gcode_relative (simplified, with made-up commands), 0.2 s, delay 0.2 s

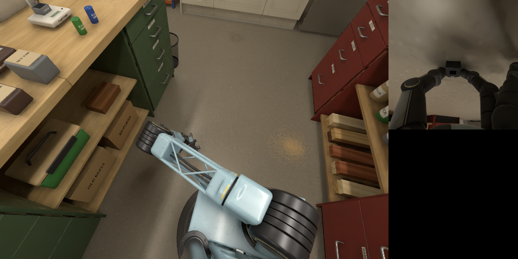R 519 364 28, 27 -28 -92, 74 68 1, 29, tips 0 -28 176, 30 123 158, 0 25 178, -30 123 158. Base. Camera 3 222 1298, 47 13 -87, 28 -96 0

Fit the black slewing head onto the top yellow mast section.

G91 G1 X-0.1 Y-0.1 Z16.1 A0.0 B0.0 C0.0 S13.5
M100 (thumb) 0.0 1.8 -0.5
M100 (index) 0.0 -5.5 3.8
M100 (middle) 0.0 -1.2 0.1
M100 (ring) 0.0 -5.5 3.8
